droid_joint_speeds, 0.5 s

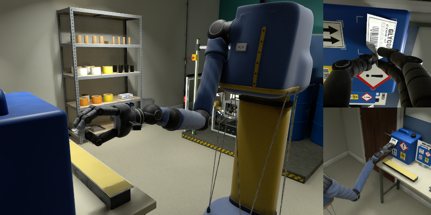R joints 28 -8 -16 83 21 -19 -7, 1105 -36 254, 100 -4 2, -2 0 100, 0, tips 0 -8 175, 15 9 177, -15 8 177. Torso joints 816. Base. Camera 1397 572 482, -69 -68 -25, -71 71 1

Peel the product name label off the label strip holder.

[0.12, -0.06, 0.06, -0.01, 0.09, -0.49, -0.11, 1.00, 0.000, 0.000, 0.000, 0.000, 0.000, 0.000, 0.000, 0.000, 0.000, 0.000, 0.000, 0.000, 0.000]
